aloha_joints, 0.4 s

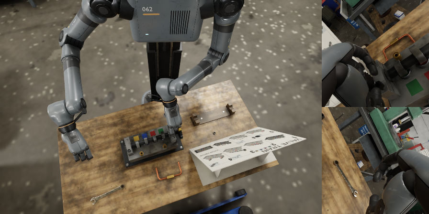R joints -8 47 -6 110 52 -38 -33, 555 -363 994, 39 -12 -91, 73 64 23, 11, tips 17 27 107, 26 66 109, 6 44 75, -13 40 66. L joints -3 12 -40 119 154 90 -125, 408 22 947, 2 2 -100, -94 -33 -3, 11, tips 17 -27 107, 26 -66 109, 6 -44 74, -13 -40 66. Torso joints 829. Base. Camera 720 -25 1819, -43 0 -90, 1 100 0
[-0.048, 0.209, -0.690, 2.084, 2.694, 1.563, -2.174, 0.12, 0.017, -0.027, 0.107, 0.026, -0.066, 0.109, 0.006, -0.044, 0.074, -0.013, -0.040, 0.066, -0.141, 0.825, -0.107, 1.912, 0.910, -0.658, -0.577, 0.12, 0.017, 0.027, 0.107, 0.026, 0.066, 0.109, 0.006, 0.044, 0.075, -0.013, 0.040, 0.066, 0.829, 0.000, 0.000, 0.000]

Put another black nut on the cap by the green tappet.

[-0.206, 0.224, -0.618, 2.251, 2.554, 1.536, -2.046, 0.13, 0.017, -0.026, 0.107, 0.026, -0.067, 0.109, 0.006, -0.044, 0.075, -0.013, -0.040, 0.066, -0.141, 0.826, -0.106, 1.913, 0.912, -0.659, -0.577, 0.12, 0.017, 0.026, 0.107, 0.025, 0.066, 0.109, 0.006, 0.044, 0.075, -0.013, 0.040, 0.066, 0.828, 0.000, 0.000, 0.000]
